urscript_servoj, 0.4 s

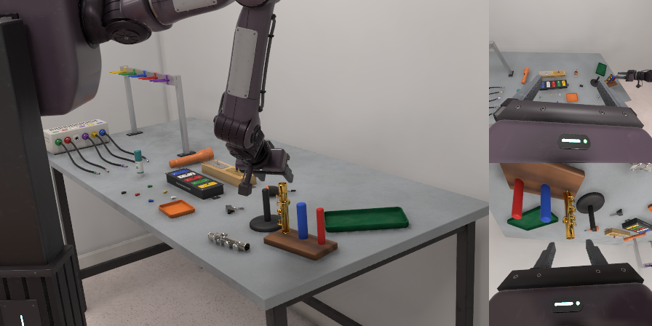R joints 54 112 -147 121 52 -10 75, 213 -489 180, 74 -21 -64, 27 96 0, 60. L joints 41 69 -22 131 -51 13 -89, 450 82 520, 37 -83 -42, -89 -44 9, 110. Torso joints 871. Camera -1203 -632 654, 95 14 -29, 12 -99 -9
servoj([0.9458, 1.9469, -2.5621, 2.1042, 0.9045, -0.1709, 1.3019]) # right
rq_move(116) # right
servoj([0.7161, 1.2015, -0.3877, 2.2944, -0.8938, 0.2234, -1.5577]) # left
rq_move(0) # left
set_torso([0.871])

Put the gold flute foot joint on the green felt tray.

servoj([0.9012, 1.8873, -2.5299, 2.0785, 0.9350, -0.2042, 1.3336]) # right
servoj([0.7209, 1.1978, -0.3900, 2.2918, -0.8977, 0.2229, -1.5575]) # left
